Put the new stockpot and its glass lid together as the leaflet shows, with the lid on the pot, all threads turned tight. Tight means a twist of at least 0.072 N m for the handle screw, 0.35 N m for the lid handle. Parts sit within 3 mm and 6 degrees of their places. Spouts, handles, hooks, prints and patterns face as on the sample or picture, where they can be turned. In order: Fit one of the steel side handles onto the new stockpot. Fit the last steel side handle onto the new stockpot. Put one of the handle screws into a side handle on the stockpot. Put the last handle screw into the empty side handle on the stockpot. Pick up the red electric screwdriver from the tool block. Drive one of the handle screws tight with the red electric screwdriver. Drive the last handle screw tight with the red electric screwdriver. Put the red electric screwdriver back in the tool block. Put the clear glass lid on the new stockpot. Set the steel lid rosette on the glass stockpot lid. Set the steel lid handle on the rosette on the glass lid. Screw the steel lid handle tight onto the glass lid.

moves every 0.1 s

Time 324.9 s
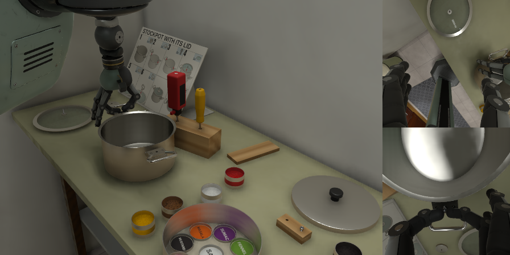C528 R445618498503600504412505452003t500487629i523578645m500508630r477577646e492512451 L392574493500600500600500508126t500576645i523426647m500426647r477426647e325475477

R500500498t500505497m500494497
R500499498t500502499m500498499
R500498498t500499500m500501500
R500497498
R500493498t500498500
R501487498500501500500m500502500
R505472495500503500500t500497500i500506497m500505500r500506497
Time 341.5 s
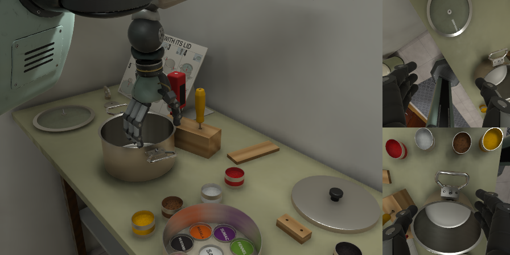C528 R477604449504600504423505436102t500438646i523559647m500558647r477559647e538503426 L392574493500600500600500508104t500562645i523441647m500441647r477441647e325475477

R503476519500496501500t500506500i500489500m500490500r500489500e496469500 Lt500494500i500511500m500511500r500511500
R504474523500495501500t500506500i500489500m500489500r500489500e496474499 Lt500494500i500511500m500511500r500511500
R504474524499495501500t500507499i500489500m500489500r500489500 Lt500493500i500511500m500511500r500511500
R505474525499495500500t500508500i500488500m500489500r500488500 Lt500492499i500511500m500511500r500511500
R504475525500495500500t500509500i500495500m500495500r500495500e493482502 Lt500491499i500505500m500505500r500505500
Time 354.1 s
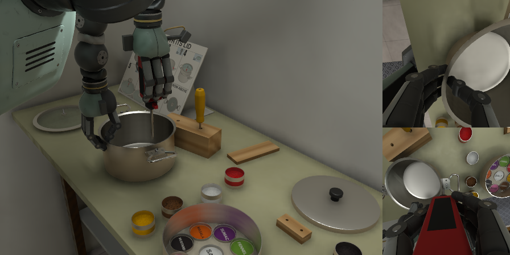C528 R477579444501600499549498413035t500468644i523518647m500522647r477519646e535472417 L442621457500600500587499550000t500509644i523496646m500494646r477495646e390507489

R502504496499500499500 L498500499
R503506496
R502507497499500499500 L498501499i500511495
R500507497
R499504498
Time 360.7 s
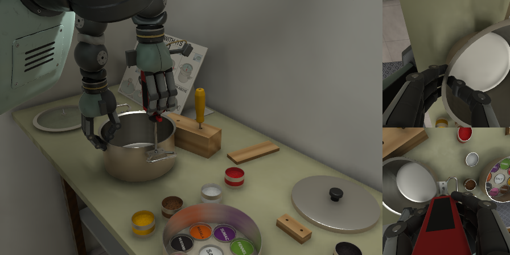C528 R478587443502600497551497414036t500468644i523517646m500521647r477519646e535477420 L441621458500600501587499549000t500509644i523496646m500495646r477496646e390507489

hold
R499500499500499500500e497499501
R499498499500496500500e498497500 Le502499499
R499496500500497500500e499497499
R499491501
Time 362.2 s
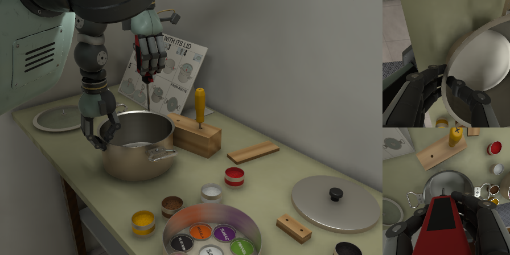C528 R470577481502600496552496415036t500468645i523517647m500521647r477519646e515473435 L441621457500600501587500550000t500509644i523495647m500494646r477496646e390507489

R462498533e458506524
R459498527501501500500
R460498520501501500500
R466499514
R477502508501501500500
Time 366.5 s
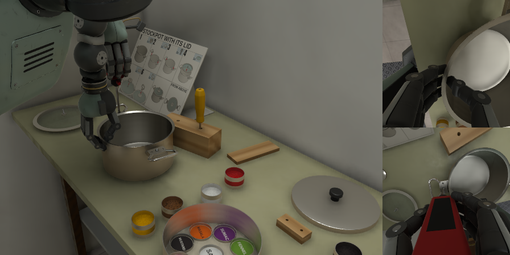C528 R445586496502600497549497413036t500468645i523517647m500521646r477519646e491483448 L441621457500600501587500549000t500509644i523495646m500494646r477496646e390507489

hold
hold
R500504498
hold
hold
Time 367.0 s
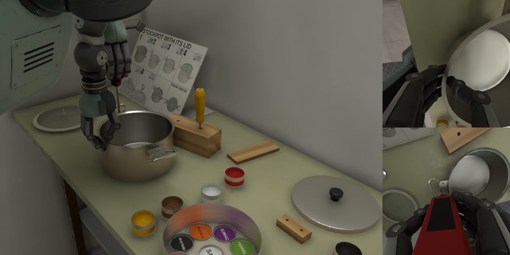C528 R445586496502600497549497413036t500468645i523517647m500521647r477519646e491483448 L441621457500600501587500549000t500509644i523495646m500494646r477496646e390507489

R501504498
hold
R500504498
hold
hold
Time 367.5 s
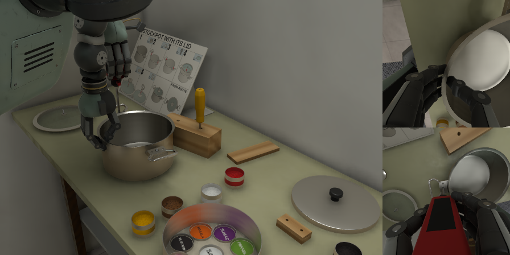C528 R445586496502600497549497413036t500468645i523517647m500521647r477519646e491483448 L441621457500600501587500549000t500509644i523495646m500494646r477496646e390507489

hold
R500504498
hold
hold
hold
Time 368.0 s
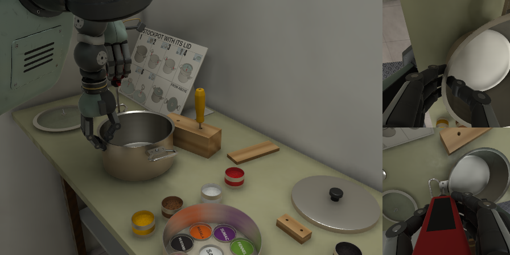C528 R445586496502600498549497413036t500468645i523517647m500521647r477519646e491483448 L441621457500600501587500549000t500509644i523495646m500494646r477496646e390507489

R500504498
hold
hold
hold
hold
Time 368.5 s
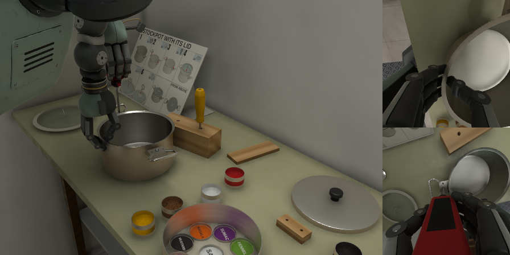C528 R445586496502600498549497413036t500468645i523517647m500521647r477519646e491483448 L441621457500600501587500549000t500509644i523495646m500494646r477496646e390507489

hold
hold
hold
hold
hold
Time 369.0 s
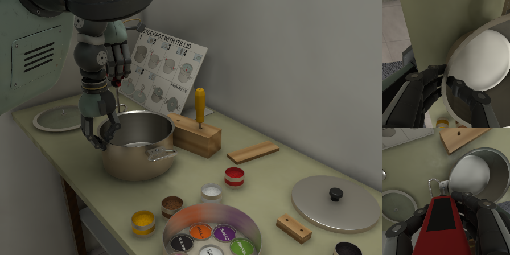C528 R445586496502600497549497413036t500468645i523517647m500521647r477519646e491483448 L441621457500600501587500549000t500509644i523495646m500494646r477496646e390507489

hold
hold
hold
hold
hold
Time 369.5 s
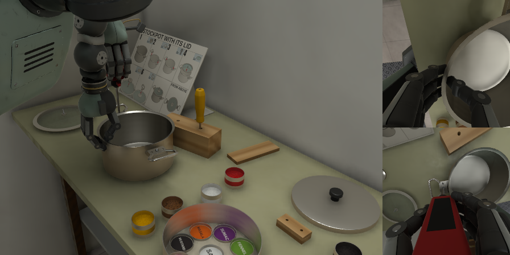C528 R445586496502600497549497413036t500468645i523517647m500521647r477519646e491483448 L441621457500600500587500549000t500509644i523495646m500494646r477496646e390507489

hold
hold
R500503498
hold
hold
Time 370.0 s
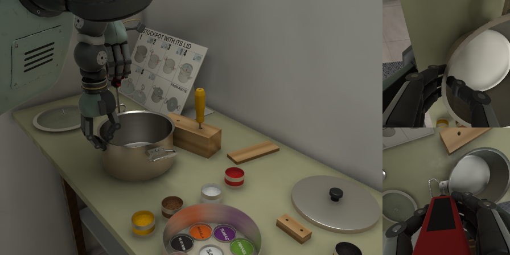C528 R445587496502600498549497413036t500468645i523517647m500521647r477519646e491483448 L441621457500600501587500549000t500509644i523495646m500494646r477496646e390507489

hold
R500503499
hold
hold
hold
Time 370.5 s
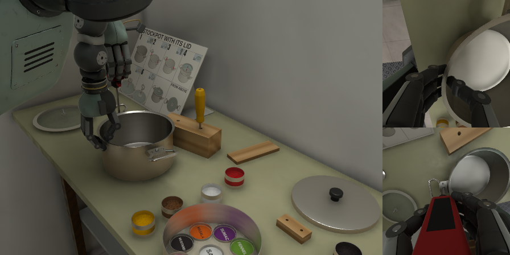C528 R445587496502600497550497413036t500468645i523517647m500521647r477519646e491483448 L441621457500600501587500549000t500509644i523495646m500494646r477496646e390507489

Li500513494
R500503498
hold
R500504498
hold
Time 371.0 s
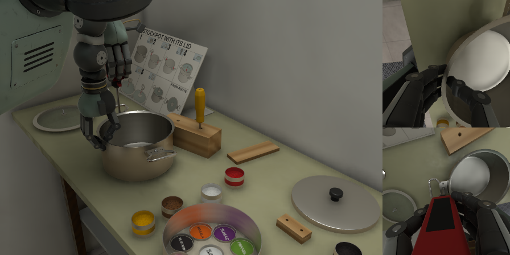C528 R445587496503600497551496414036t500468645i523517647m500521646r477519646e490483448 L441621457500600500587500549000t500509644i523495646m500494646r477496646e390507489

hold
hold
R500501498499497500500 Lt500488494i500507497m500508497r500505498
R500498498499492500500 Lt500501500i500501500m500501500r500501500
R500496498500494501500 Li500499500m500499500r500499500
R500493498
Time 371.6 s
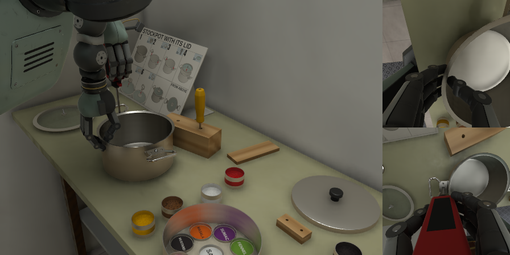C528 R445587496503600497557495418036t500468645i523517647m500521647r477519646e490482448 L441621457500600500587500549000t500510644i523495646m500493647r477495646e390507489

R500490498 Lt500500499i500499500m500499500r500499500
R500490499 Lt500501500i500499500m500499500r500499500
R499492499 Lt500505500i500495500m500495500r500495500
R499494499 Lt500510501i500488500m500490500r500487500
Lt500513500i500485500m500487500r500485500
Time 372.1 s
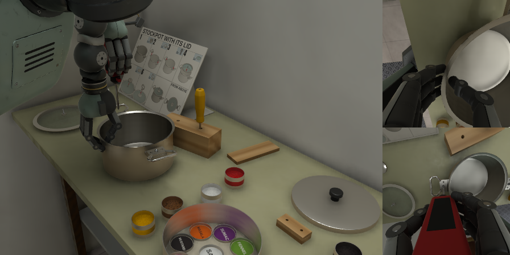C528 R445583496502600497558496418036t500468645i523517647m500521647r477519646e490480447 L441622457500600500587500549008t500514644i523490646m500488646r477490646e390507489

Lt500513500i500486500m500487500r500486500
Lt500510500i500490500m500490500r500490500
Lt500505500
hold
hold
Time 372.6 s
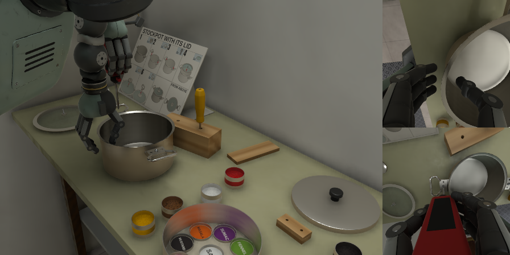C528 R445583496502600497557496418036t500468645i523517647m500521647r477519646e490480447 L441622457500600500587499549034t500527645i523475647m500475647r477475646e390507489

hold
L501500498
hold
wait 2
R500491499 L500493499
R502485499500501500500 L500484499
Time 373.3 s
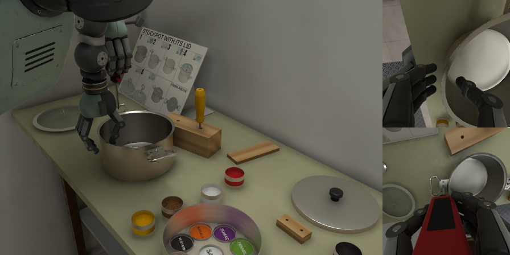C528 R445582496502600497557496418036t500468645i523517647m500521647r477519646e490480447 L441621457500600500587499549035t500527645i523475647m500474647r477475646e390506489

R512482500500508500500 L499472499500499500500
R523484501500517500500 L496463500500498500500
R537489504500525500500 L485460506500496500500
R546496505500531500500 L472461513500493500500
R550499505500535500500 L463464519499492500500e451472503
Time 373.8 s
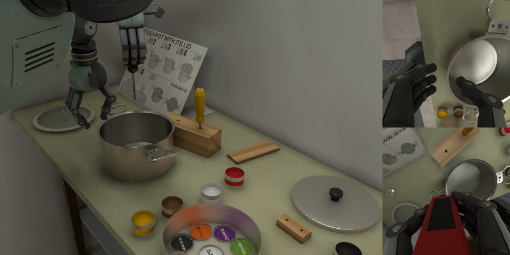C528 R460576498501600496526496403036t500468645i523517647m500521647r477519646e501479444 L435602461501600501584499554035t500527645i523475647m500474647r477475646e379494490

R548500505500535500500 L460468520499492501500
R545506504500535499500 L458468520500492501500
R540513504500534499500 L458468519500492500500
R530520502500530500500e513520500 L460469519500492500500
R522524501500527500500e509519501 L460470519499492501500
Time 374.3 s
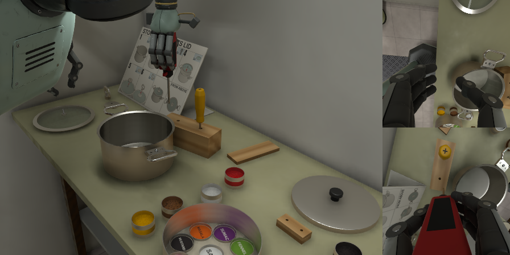C528 R482582501499600496464496407036t500468645i523517647m500521647r477519646e514486440 L413585472501600501575499566035t500527645i523475647m500474647r477475646e349482488

R513521500500520499500 L463471518499493501500
R506513499501512499500 L469476515500494500500
R502505499501505500500 L477483510500495500500
L485489506500497501500
L494494502
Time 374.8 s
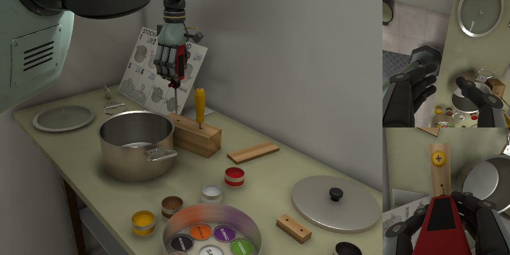C528 R486589502498600496444496417036t500468645i523517647m500521647r477519646e517491440 L398574480501600500568500573035t500527645i523475647m500474647r477475646e329478480

hold
hold
hold
Lt500501500i500499500r500499500
Ri500481492m500479491 Lt500507503i500490502m500493502r500488503
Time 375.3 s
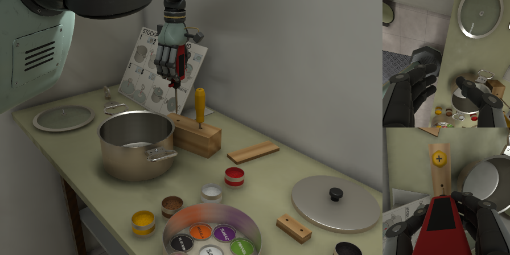C528 R486589502498600496445496417036t500468645i523517647m500521647r477519646e517491440 L398574480500600500568500573035t500527645i523474647m500474647r477475646e329478480

R500498498 Lt500523505i500467503m500478504r500464503
Lt500539503i500438492m500462502r500446496
Lt500539499i500440486m500459498r500443486
Lt500532495i500459484r500460484
Lt500519495i500484491
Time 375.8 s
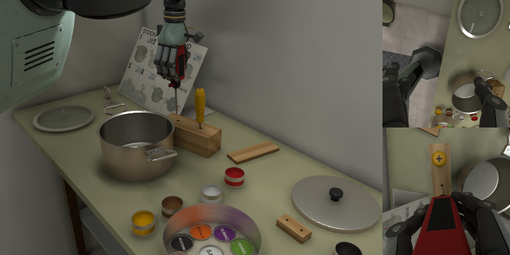C528 R486589502498600496445496417036t500468645i523517647m500521646r477519646e517491440 L398574480500600500568500573117t500566648i523409639m500431648r477412640e329478480

Li500490492r500487491
Li500492493m500498499r500491493
R500499498 Lt500500499i500493494m500501499r500493494
R501503499 Lt500496500m500505500
R502507500 Lt500492500m500508500
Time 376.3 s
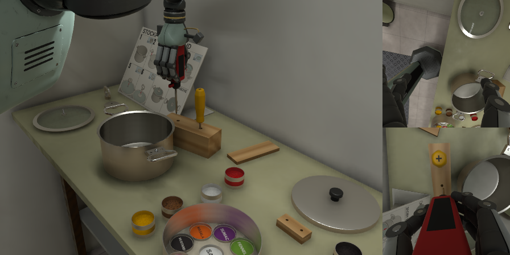C528 R486589502498600496445496417036t500468645i523517647m500521646r477519646e517492440 L398574480500600500568500573126t500574645i523399630m500428647r477399630e329478480

R502512500 Lt500490500m500510500
R502516499 Lt500489500m500510500
R501518498 Lt500491500m500511500
R501518498 Lt500493500m500511500
R501518498 Lt500494499m500511500
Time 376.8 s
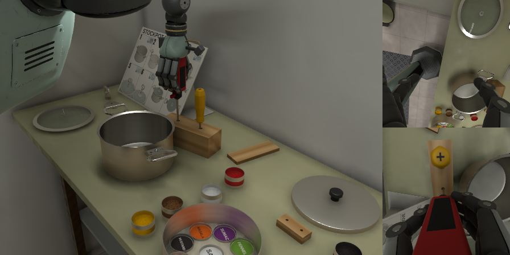C528 R487599503498600496445496417035t500468645i523517647m500521646r477519646e516497442 L398574480500600500568500573097t500560646i523397629m500445647r477397629e329478480

R500518498 Lt500494499m500511500
R500518498 Lt500493499m500511495
R500517498 Lt500492500m500512491
R500515498 Lt500492500m500511487
R500511498 Lt500491498m500510488
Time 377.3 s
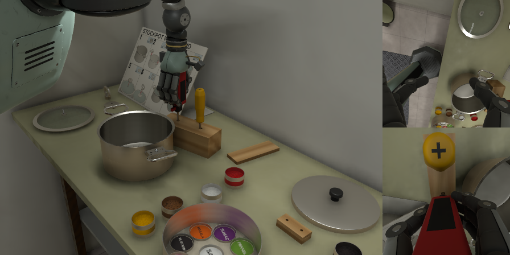C528 R487609503498600496445496417035t500468645i523517647m500521646r477519646e515504443 L398574480500600500568500573070t500551645i523397629m500463639r477397629e329478480

R500506498 Lt500491495m500510492
Lt500491491m500510496
Lt500491489m500510499
Lt500490488m500505500
Lt500490491m500505500
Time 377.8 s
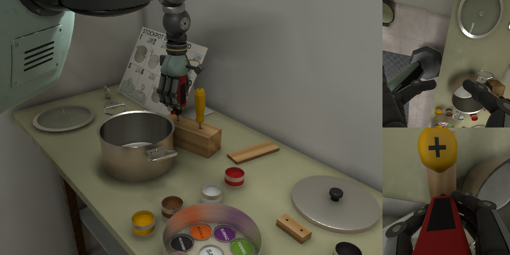C528 R487611503498600497445496417035t500468645i523517647m500521646r477519646e514505443 L398574480500600500568500573041t500536634i523397629m500477631r477397629e329478480

Lt500491495m500505500
Lt500493499
Lt500494500
Lt500493501
R500499498 Lt500495500
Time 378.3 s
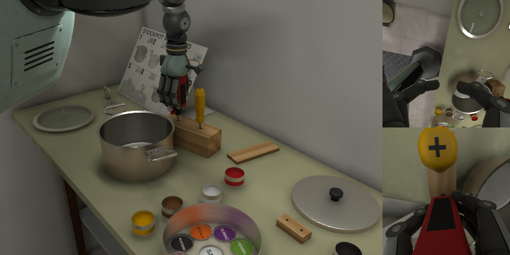C528 R487611503498600497445496417035t500468645i523517647m500521646r477519646e514505443 L398574480500600500568500573026t500525629i523397629m500482631r477397629e329478480

Lt500496500
Lt500499500
Rt500516496i500489496m500488496r500490496 L500501500500499500500t500497498i500502502m500507497r500502502
Rt500502500i500499500m500499500r500499500 L499504504500497500500t500498500i500499500m500501500r500500501
R500498498t500499500i500501500m500501500r500501500 L497510511501494500500t500497499i500501501m500504498r500501501e501505502
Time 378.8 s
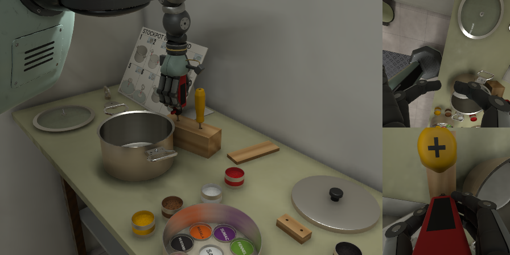C528 R487611503498600497445496417037t500467645i523518647m500521647r477519646e515505443 L398575481500600500566500575018t500521628i523398630m500485629r477398629e329479481

L494518519501490500500t500499500i500500499m500497501r500499500e500509503
R500495499t500500499i500501500m500501500r500501500 L492524526500487500500t500499500
R500489499t500499500 L491529532500485500500i500497498
R500480499t500496500i500504499m500504499r500504499 L490532535501483500500
R500470499t500492500i500512499m500511499r500513499 L490533535501482500500r500499499
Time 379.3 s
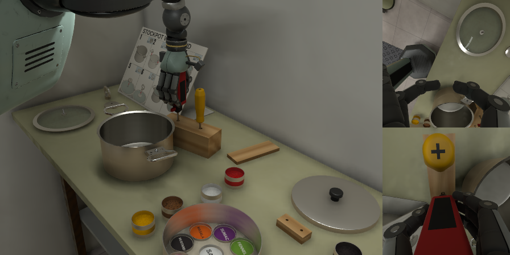C528 R487608503498600496445496417041t500465644i523520647m500523647r477521647e515503443 L394587495500600499549501587019t500520629i523399631m500483630r477398630e328487483

R500461498t500489500i500520498m500513499r500518499 L490532535501482500500i500499499
R500454498t500493500i500515500m500511500r500513500e500473496 L491532536501482500500
R500454499500499500500t500498500i500508500e497470496 L491532536501482500500
R500458499501496499500t500501500e497474496 L491533536501482500500
R500465498502494499500t500503500 L491532536501482500500
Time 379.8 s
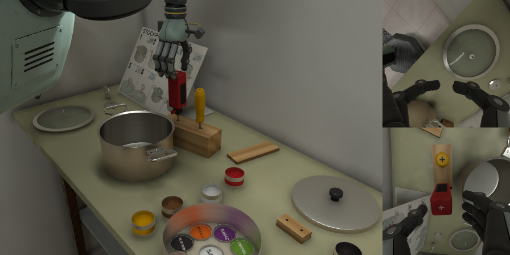C528 R486584502499600498447498415063t500456645i523537646m500537646r477537646e517488439 L389607517500600499513501599020t500520629i523398629m500482630r477399631e333498487

R500472499502494499500t500503500 L491531535501483500500
R501478499501495499500t500504500 L492530533501483500500
R500485498500496500500 L493527529502485500500
R500491498t500503500 L495522522502489500500
R501496498 L498515513501492500500
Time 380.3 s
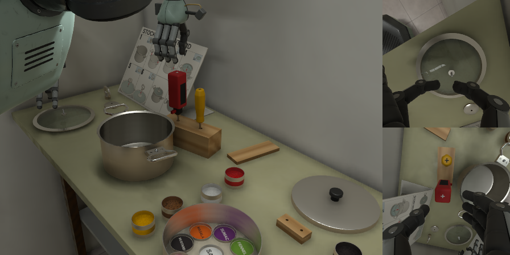C528 R486574503500600500454500411059t500460645i523537646m500537646r477537646e517482437 L385622534500600500485500599020t500520629i523398629m500482630r477399631e341510490

R501498498501500500500 L499508505501495500500e511505503
L500502501e507501502
R501499498500500500500
hold
R500500498
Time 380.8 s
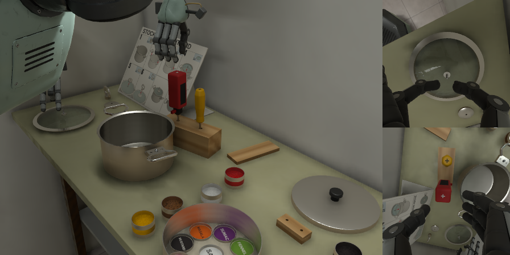C528 R487574503500600500454500411058t500461645i523537646m500537646r477537646e517482437 L384626536500600500479500598020t500520629i523398629m500482630r477399631e343511491

L501501499
L503503499
L507507500
L510512501
L510517501
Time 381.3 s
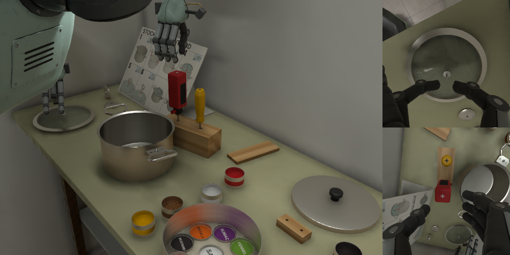C528 R486574502500600500454500411058t500461645i523537646m500537646r477537646e517482437 L386629537500600500479500598020t500520629i523398629m500482630r477399631e346513491

L508520501
L504519500
L501516499
L500511499
L500505498500500500500
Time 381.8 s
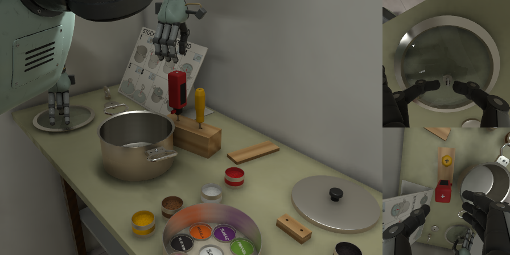C528 R486574502500600500454500411058t500461645i523537646m500537646r477537646e517482437 L389639538500600500479500598020t500520629i523398629m500482630r477399631e352520491

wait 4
L500498499
hold
hold
Lt500499500m500501500
L500500498t500495500m500505500
hold
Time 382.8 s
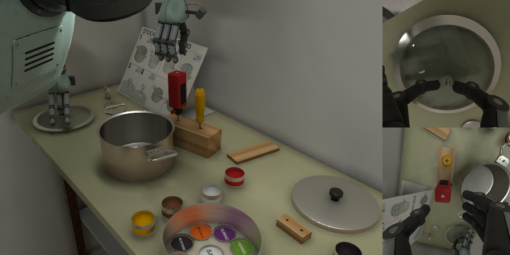C528 R486574502500600500454500411058t500461645i523537646m500537646r477537646e517482437 L389640538500600500479500598019t500519629i523398629m500483630r477399631e352521491

Lm500505500
Lt500496500m500505500
Lm500505500
Lt500497500m500505500
Lt500502500m500505500
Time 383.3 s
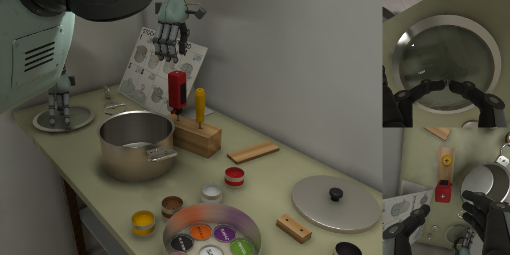C528 R486574502500600500454500411058t500461645i523537646m500537646r477537646e517482437 L389640538500600500479500598005t500514629i523398629m500491630r477399631e352521491

Lm500505500
Lt500495497i500502502m500507495r500500499
Lt500489494i500506505m500515489r500503502
Lt500484490m500519484r500506505
L500498499i500506505r500506505
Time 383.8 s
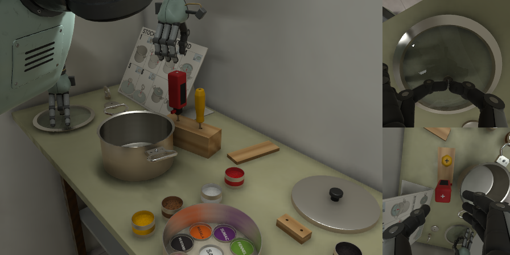C528 R486574503500600500454500411058t500461645i523537646m500537646r477537646e517482437 L389640538500600500479500598000t500513628i523402633m500495629r477404635e352521491

L500496499t500485491i500506505m500521485r500505503
L501494499i500507505r500504502
L501490498i500507505m500521484r500503502
L500485498r500506504
L501470496500503500500i500505503m500522483r500507504
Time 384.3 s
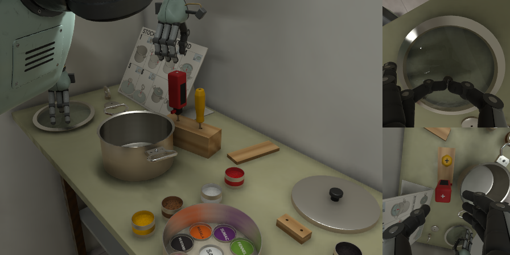C528 R486574503500600500454500411058t500461645i523537646m500537646r477537646e517482437 L389638538500600500480500598000t500511629i523410639m500494630r477410639e350519492

L504454493500508500500r500504503
L509447486500512500500i500504502r500502501
L513450478500514500500i500504502r500502501e492465498
L518455472500515500500i500504502r500499499
L522459467499516500500i500504502r500501500
